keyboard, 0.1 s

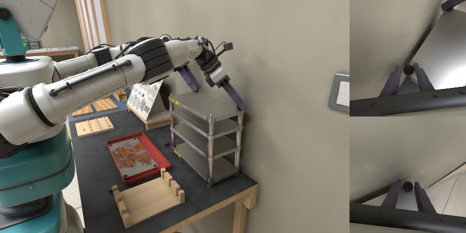R 232 265 728, 62 79 -4, -6 0 -100, 39. L 91 266 993, 53 82 -21, -37 0 -93, 39. Base. Camera 582, -2 38 92, 100 5 0

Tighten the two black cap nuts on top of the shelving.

R> q8 L> q8
